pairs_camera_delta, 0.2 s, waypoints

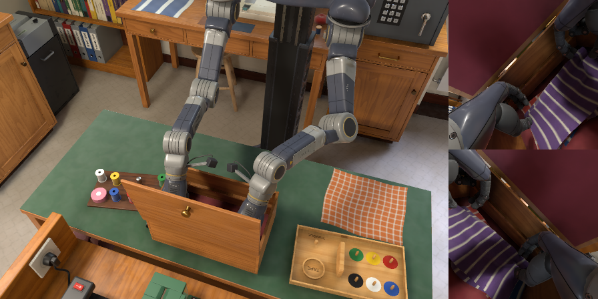R -128 205 1126, 2 66 75, -13 74 -66, 26, tips 15 26 125, 23 67 126, 7 67 126, -10 40 66, -21 39 59. L 50 250 1082, 2 67 75, 54 -63 56, 24, tips 15 -27 124, 24 -66 125, 6 -67 125, -10 -40 66, -21 -39 60. Base. Camera 1040, -2 -67 -75

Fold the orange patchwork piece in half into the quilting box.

R: position x=+0 y=-18 z=-21 rotation rx=-0.2 ry=-0.2 rz=+0.2 grip=+1 thumb thumb_x=+0 thumb_y=+0 thumb_z=+0 index index_x=+1 index_y=+0 index_z=+0 middle middle_x=+0 middle_y=+0 middle_z=+0 ring ring_x=+0 ring_y=+0 ring_z=-1 little little_x=+0 little_y=+0 little_z=+0 | L: position x=+0 y=-17 z=-20 rotation rx=+0.3 ry=+0.0 rz=-0.3 grip=+1 thumb thumb_x=+0 thumb_y=+0 thumb_z=+0 index index_x=+0 index_y=+0 index_z=+0 middle middle_x=+0 middle_y=+0 middle_z=+0 ring ring_x=+0 ring_y=+0 ring_z=+0 little little_x=+0 little_y=+0 little_z=+0 | base forward=+0 left=+0 turn_left=+0.0
